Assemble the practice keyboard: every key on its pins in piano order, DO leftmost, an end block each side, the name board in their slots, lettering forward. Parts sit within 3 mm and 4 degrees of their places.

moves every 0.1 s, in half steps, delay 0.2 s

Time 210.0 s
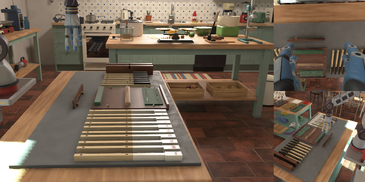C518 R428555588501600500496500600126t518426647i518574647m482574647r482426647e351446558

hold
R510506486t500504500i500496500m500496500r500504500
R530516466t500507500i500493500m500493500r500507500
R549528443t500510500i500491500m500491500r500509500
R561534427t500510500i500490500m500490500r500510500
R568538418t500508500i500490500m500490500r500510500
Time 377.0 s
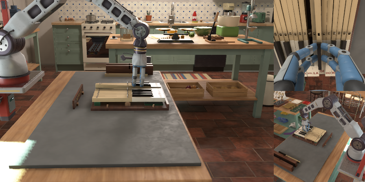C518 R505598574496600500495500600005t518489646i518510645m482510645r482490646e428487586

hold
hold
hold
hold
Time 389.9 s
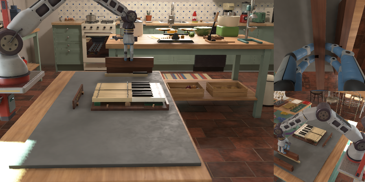C518 R492586676500600500495500600021t518482646i518519646m482519646r482482646e417485637

R505500386
R505500388
R503500389
R505498386
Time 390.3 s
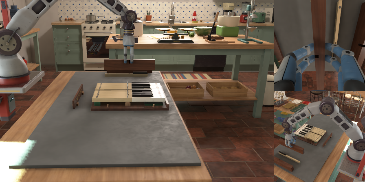C518 R492586653500600500496500600021t518482646i518519646m482519646r482482646e415478625

R505500386
R505500386500500498500
R503500389
R503500389
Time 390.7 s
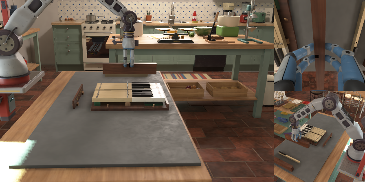C518 R493587629500600500496500600021t518482646i518519646m482519646r482482646e415474614

R504504395
R502504413
R504504437
R502502467
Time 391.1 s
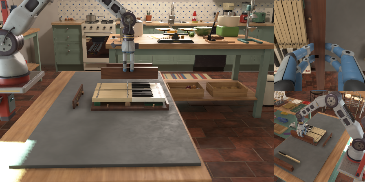C518 R493587607501600500496500600021t518482646i518519646m482519646r482482646e414472603

hold
hold
hold
R504502501498500502500
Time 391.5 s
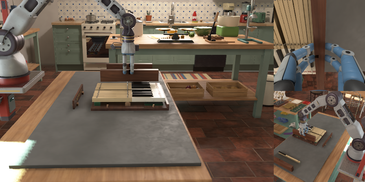C518 R493588601501600500496500600021t518482646i518519646m482519646r482482646e415473599

R506508503499502504500
R505520503
R500528502
R500528500
